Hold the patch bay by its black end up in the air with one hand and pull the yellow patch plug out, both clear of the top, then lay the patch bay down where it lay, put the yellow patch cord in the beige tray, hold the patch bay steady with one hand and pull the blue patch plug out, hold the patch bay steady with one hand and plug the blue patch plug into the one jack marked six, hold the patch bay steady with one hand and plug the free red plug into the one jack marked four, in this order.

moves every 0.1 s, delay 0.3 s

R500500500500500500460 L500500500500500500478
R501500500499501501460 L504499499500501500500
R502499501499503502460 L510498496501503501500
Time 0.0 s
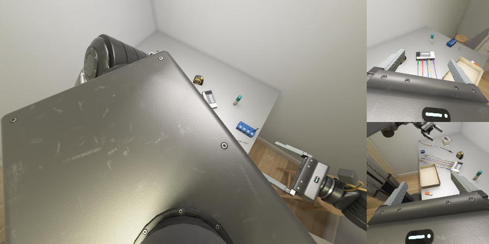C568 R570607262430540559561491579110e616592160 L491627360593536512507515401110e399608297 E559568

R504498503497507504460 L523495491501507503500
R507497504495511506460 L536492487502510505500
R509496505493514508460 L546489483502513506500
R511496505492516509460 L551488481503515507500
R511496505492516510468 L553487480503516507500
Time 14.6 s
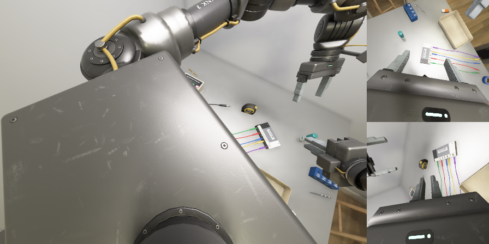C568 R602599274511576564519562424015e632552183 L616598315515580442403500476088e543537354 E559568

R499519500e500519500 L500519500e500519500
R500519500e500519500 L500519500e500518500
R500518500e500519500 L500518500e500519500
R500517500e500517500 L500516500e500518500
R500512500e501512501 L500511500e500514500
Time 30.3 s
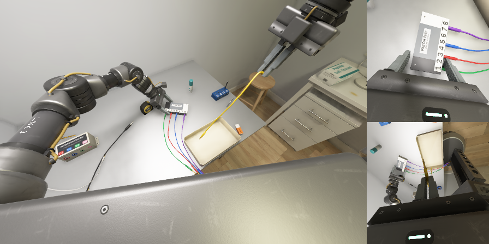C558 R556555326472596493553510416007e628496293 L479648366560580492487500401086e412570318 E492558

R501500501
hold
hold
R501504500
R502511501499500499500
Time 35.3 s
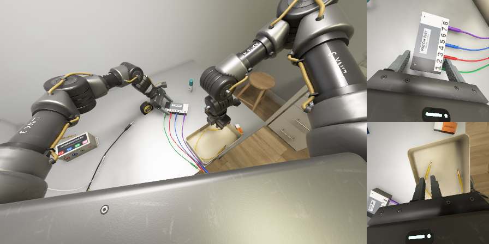C558 R537631329518597516562502421015e567527340 L479648366560580492487500401086e412570318 E492558

R465503512505483508500
R466502512506483508500
R466502512506483509500 L500499500500500500460
R466502512506483509500 L500499500500500500460
R465502512505483509500 L500500500500500500460
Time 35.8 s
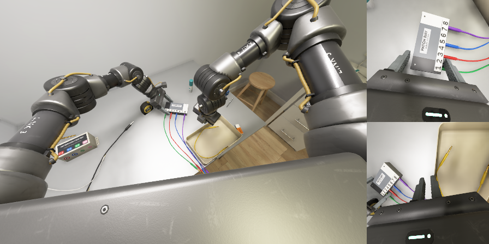C558 R522632334501597525579515440015e564529340 L479648366560580492487500401086e412570318 E492558

R465502512505482508500e507515502 L500502500500500500460
R465503512505483508500e509514501 L500504500500500500490
R467505512505484508500 L500506500500500500490
R469510511504486507500 L500507500500500500490
R474518512503490505500
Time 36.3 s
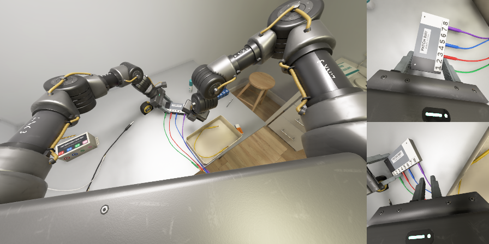C558 R503633341478592531590532470015e567537341 L479648366560580492487500401070e412570318 E492558

R481525512501495503500
R488523510
R493517507
R497509503
hold
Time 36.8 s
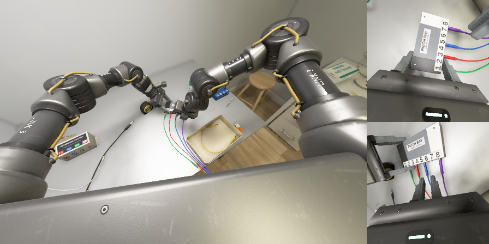C558 R491639347465588531591540488015e567548342 L479647367560580492487500401070e412569319 E492558

hold
R500500501
hold
hold
hold
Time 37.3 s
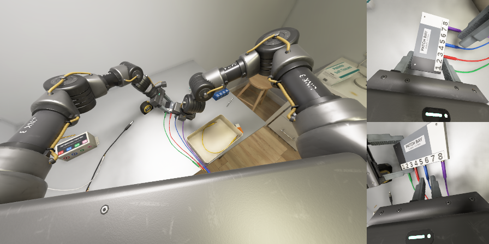C558 R489643347465588531590541488015e566550342 L479647367560580492487500401070e412569319 E492558

hold
hold
R500501502
hold
R500501502
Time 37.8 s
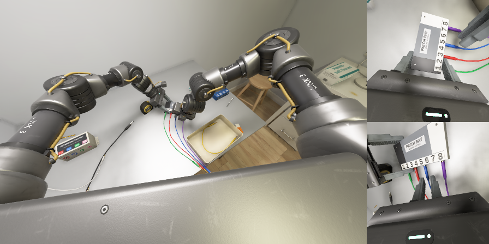C558 R489642347465588531590541488015e566550342 L479647367560579492487500401070e412569319 E492558

hold
hold
hold
R498504503
R496507505
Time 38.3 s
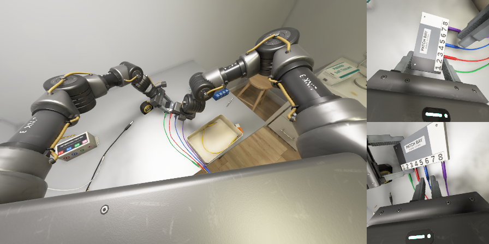C558 R489643348465588531590541488015e566550342 L479647367560579492487500401070e412569319 E492558

R495510505
R495511505
R496509504
R497506503
R499503502
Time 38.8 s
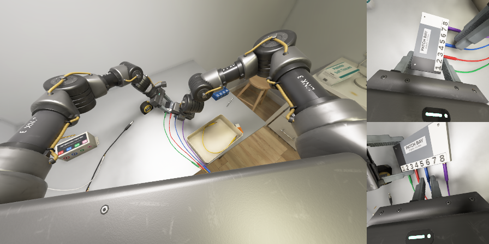C558 R488645349464588531590541488015e565552342 L479647367560579492487500401070e412570319 E492558

hold
hold
hold
R500501501500500500485
hold
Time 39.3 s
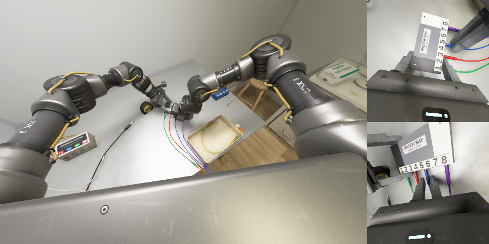C558 R487647350465588531590541488015e564554342 L479647367560579492487500401070e412570319 E492558

hold
hold
hold
R500500500
R499500499 L500507501501499501500
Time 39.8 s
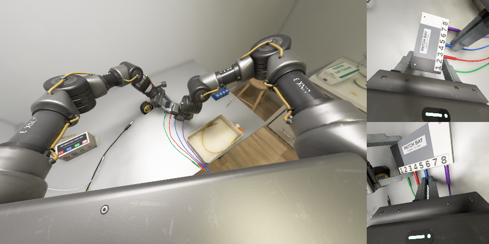C558 R487647350465588531590541488006e564554342 L479647367560579492487500401070e412570319 E492558

R499500499500499500500 L500507502501498501500
R499500498499499500500 L500507503
R499500497 L500507503501497501500
R499500496e499497500 L500507504
R499500496
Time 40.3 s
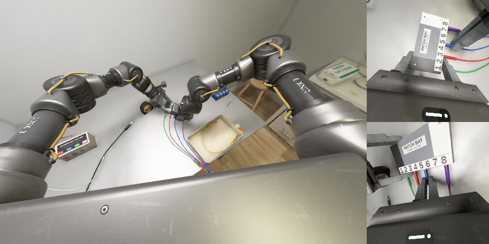C558 R487647350465588531591541488006e564554342 L479647367560579492487500401070e412570318 E492558

R499500495
R499500494
R499500494
R498500493
R498500493
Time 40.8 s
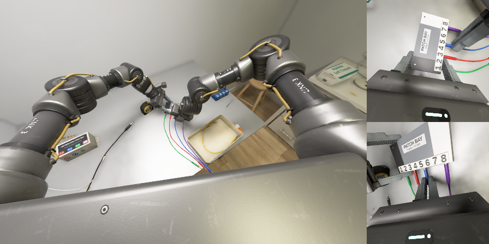C558 R487648349465588531591541488006e564554342 L479648367560579492487500401070e412570318 E492558

R498500495 L500507502
R498500495 L500507502501499501500
R498500494 L500507501501500501500
R499501495 L500507500
R499501495501500500500 L500507500500501501500
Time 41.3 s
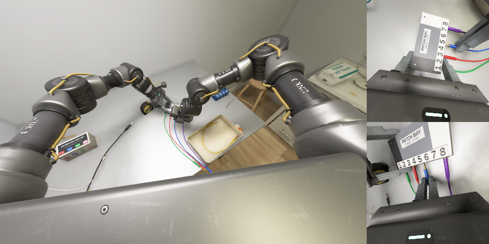C558 R487648347465588531591540488007e563554342 L479648367560579493488500401070e412570318 E492558

R499501495 L500507499
R500501496
R503501499 L500507499500501501500
R506501500
R509500499
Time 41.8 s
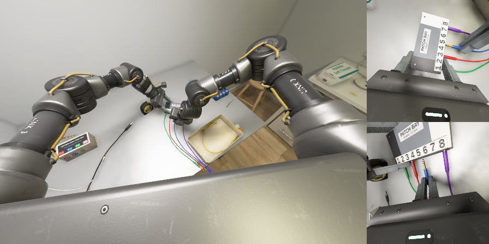C558 R486648344465588531591541488007e562555342 L479648367561579492487500401070e412570318 E492558

R509500499
R507500500
R504501501
hold
hold
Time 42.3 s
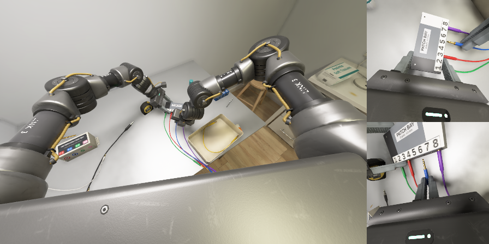C558 R489648343465588531591541488007e565555342 L479648367561579492487500401070e412570318 E492558

hold
hold
hold
hold
hold
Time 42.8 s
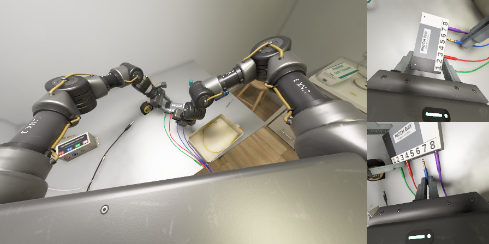C558 R490648343465588531591541488007e565555342 L479648367561579492487500401070e412570318 E492558

hold
R500500503
R501500506
R501501508501500500500 L500507498
R501501508 L500507498500502501500
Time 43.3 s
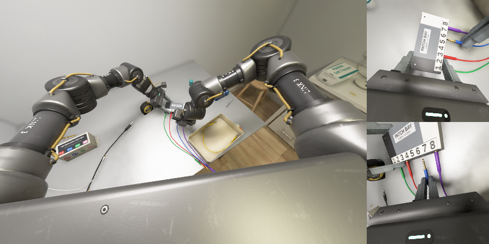C558 R490648343465588531591541488007e565555342 L479648367561579492487500401070e412570318 E492558

R501501508 L500507497
R501501509 L499507497500503501500
R501501509 L499507496
R501501510 L499507496499503502500
R501501509501501500500 L499507495
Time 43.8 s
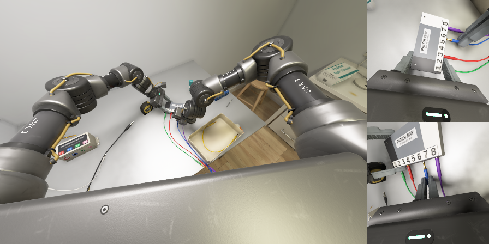C558 R491648346465588532591541488007e567555342 L479648367561579492486500401070e412570318 E492558

R501501508 L499507495499504502500
R501501508e500497501 L499507494
R501501509502501500500 L499507493498505502500
R501501509 L499507492498506502500
R501501510
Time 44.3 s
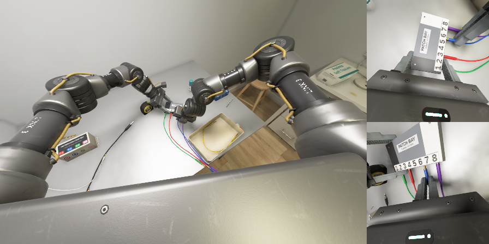C558 R491648348464588532591541488007e568555342 L479648367561579491486500401070e413570319 E492558

R501501511 L499507491498507502500
R501501510
R501501509
R501501509 L499507492498505501500
R501501507 L500507494498503501500
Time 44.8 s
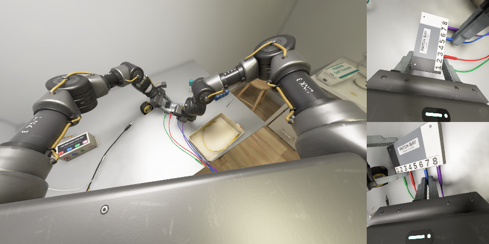C558 R491648349464588532590541488007e568554342 L479648367560579491484500401070e413569319 E492558

R501500505500500500500 L500507496499500501500
R501500503 L500507498499499501500
R500500501500500500500 L500507499500498501500
hold
hold
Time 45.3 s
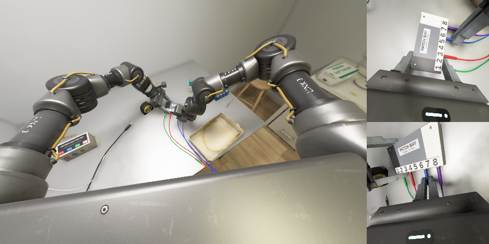C558 R491648350464588532590541489007e568554342 L479648367560579491485500401070e413570319 E492558

hold
hold
hold
hold
hold
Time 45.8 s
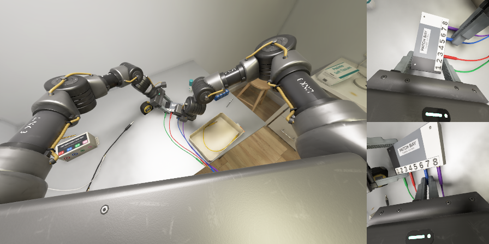C558 R491648350464588532591541488007e568554342 L479648367561579492486501401070e412570318 E492558

hold
hold
hold
hold
hold
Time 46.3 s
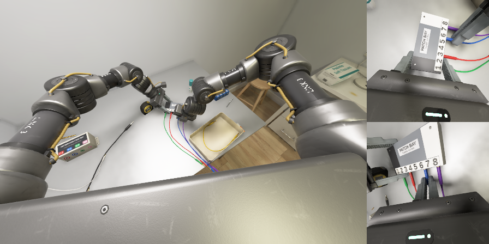C558 R491648350464588532591541488007e568554342 L479648367561579492486501401070e412570318 E492558

hold
hold
hold
hold
hold
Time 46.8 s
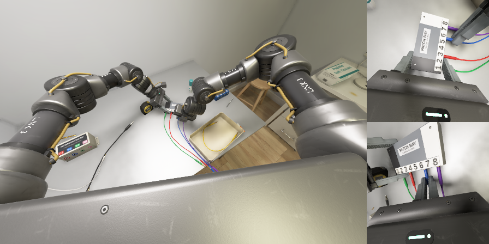C558 R491648350464588532591541488007e568554342 L479648367561579492486501401070e412570318 E492558

hold
hold
hold
hold
hold
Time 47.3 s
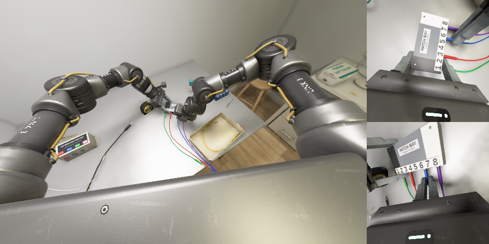C558 R491648350464588532590541488007e568554342 L479648367561579492486501401070e412570318 E492558

hold
hold
hold
R500500500500500500510
R500500500500500500508
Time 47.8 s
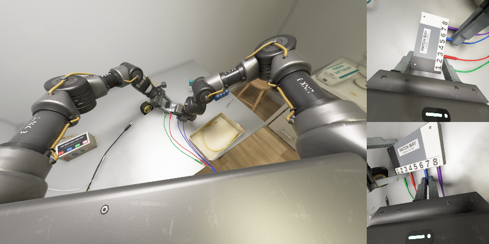C558 R491648350464588532590541488007e568554342 L479648367561579492486501401070e412570318 E492558

hold
hold
R500499501
R502496499
R504490497
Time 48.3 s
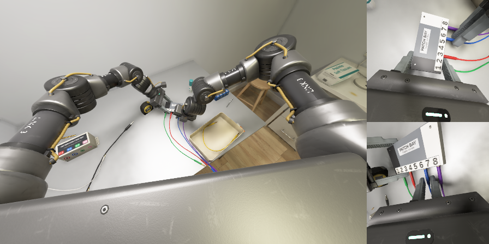C558 R491648349464588532590541488015e568554342 L479648367561579492486501401070e412570318 E492558

R507482494500498500500
R508476492500495499512
R505476491500488498500
R501480491500479496500
R496484492500470495500e505481499
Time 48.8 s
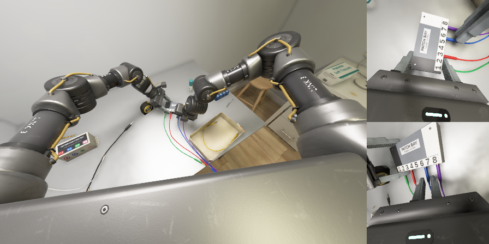C558 R493644348464588532591541489015e570551342 L479648367561579492486501401070e412570318 E492558

R494487493500464494500e501481499
R493488494500462494500e498482499
R494489493500462494500e492482499
R493489493500462494500
R494489493500463494500
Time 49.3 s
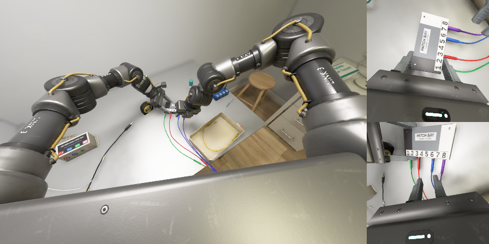C558 R492634343461591515589534530027e573540341 L479648367561579492486501401070e412570318 E492558

R494489494500463494500
R495488494501462494500
R495489494501462494500
R496490494501462494500e465477494
R495492495502462494500
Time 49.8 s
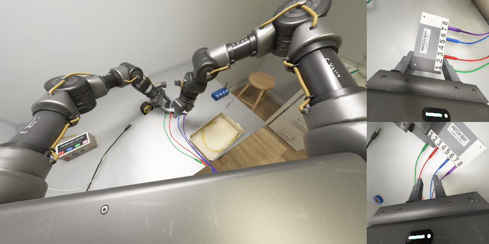C558 R489628340468594492556526579027e564531341 L479648367561579492487501401070e412570318 E492558

R495494496503462495500
R495498496504462497500
R495501497504462498500
R495504497505462499500
R494505497506462500500
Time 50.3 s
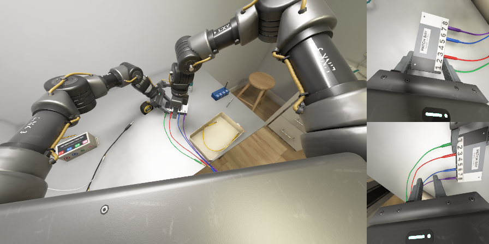C558 R488624337485597481505520598027e551522338 L479648367561579492487501401070e412570318 E492558

R494506497506463501500e479499494
R494506498506462501500e483503496
R493506498505462501500e484506497
R493506498506462501500e485506497
R492507498506462501500e486506497
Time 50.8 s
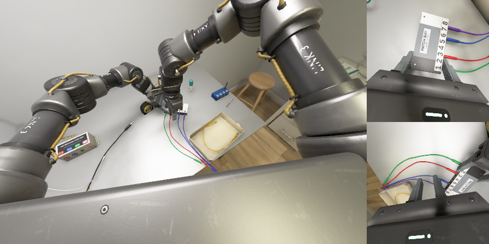C558 R485625335498599485445511583027e537518334 L479648367561579492487501401070e412570318 E492558

R493510498506463501500e488509498
R494516498505463502500e489511499
R495521499504465503500
R496521500503471503500
R497516500502480502500
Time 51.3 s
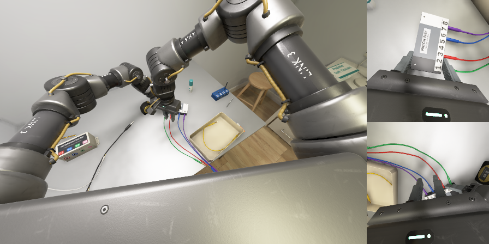C558 R481629334503600495406504534027e530522332 L479648367561579492487501401070e412570318 E492558

R498508500501490501500
hold
hold
hold
hold
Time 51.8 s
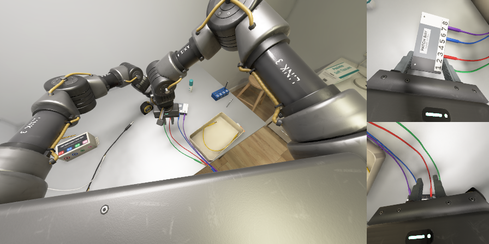C558 R480637333500600501400500492027e526526332 L479648367561579492487501401070e412570318 E492558

hold
hold
hold
hold
hold
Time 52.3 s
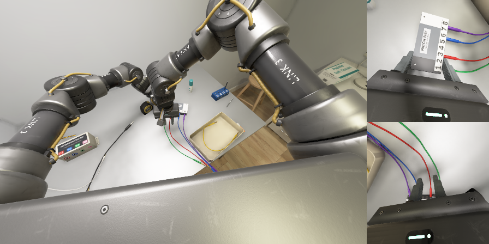C558 R480637333500600501400500492027e526526332 L479648367561579492487501401070e412570318 E492558

hold
hold
hold
hold
hold
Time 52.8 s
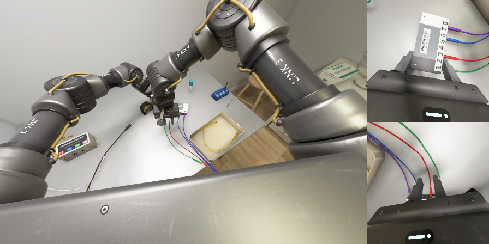C558 R480637333500600501400500492027e526526332 L479648367561579492487501401070e412570318 E492558

hold
hold
hold
R502502497500498500490
R504504493500496500500
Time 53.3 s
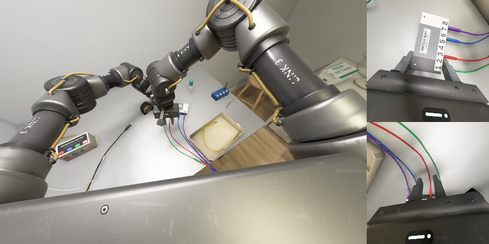C558 R480637333500600501400500492027e526526332 L479648367561579492487501401070e412570318 E492558

R508506486499492500500
R510509479499488500500
R513511474499485500500
R514512472500484500500
R514511473500484500500
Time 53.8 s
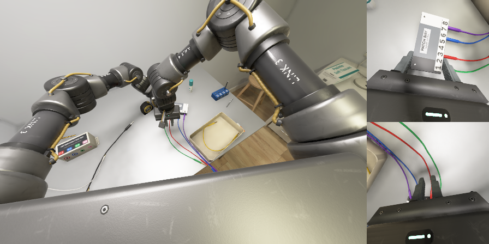C558 R482638329500600500401500485017e527526332 L479648367561579492487501401070e412570318 E492558

R513512474500485500500e501510503
R510513480499488500500e505518506
R507514485499491500500
R504515492
R502514497500498500500
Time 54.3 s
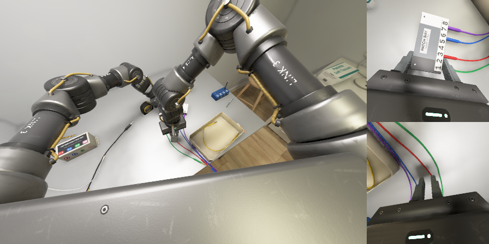C558 R487643317500600500408500462017e526528333 L479648367561579492487501401070e412570318 E492558

R500512500
R500508501e496503499
hold
hold
hold
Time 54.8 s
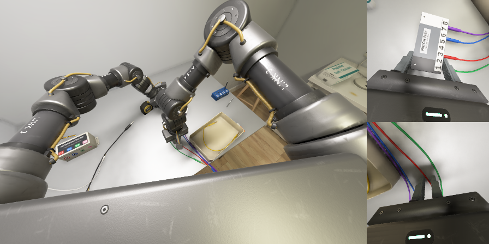C558 R489650313500600500411500454017e526536334 L479648367561579492487501401070e412570318 E492558

hold
hold
R500500501500500500484
hold
hold
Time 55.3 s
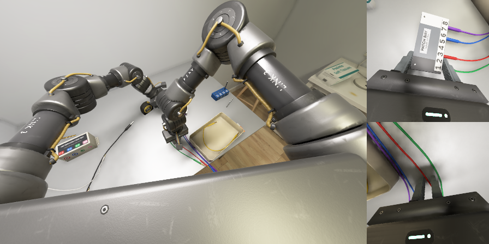C558 R489651313500600500411500454017e525535334 L479648367561579492487501401070e412570318 E492558

hold
hold
hold
hold
R500495502
